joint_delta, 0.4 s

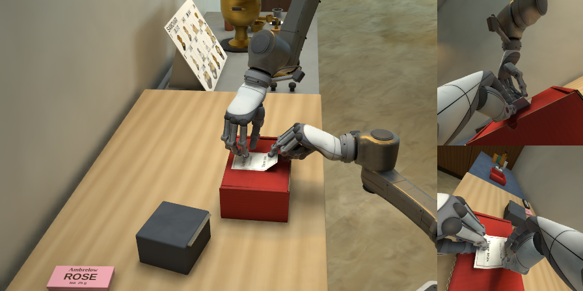R joints 97 33 -130 88 26 1 83, 675 3 895, 0 0 -100, 49 87 0, 23, tips 15 31 134, 25 70 136, 6 71 135, -11 71 132. L joints 16 14 -56 91 -71 -63 97, 610 16 884, 81 1 -59, -58 -11 -80, 0, tips 18 -45 133, 18 -57 135, 7 -48 68, -11 -46 60. Torso joints 761. Base. Camera 562 984 1493, 16 -84 -51, -99 -16 -4

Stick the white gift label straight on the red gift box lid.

R475504517509487477492501t500500500i500500500m500500500r500501500 L501501501501502501498501t500502500i500497500m500500500r500500500 B500500500
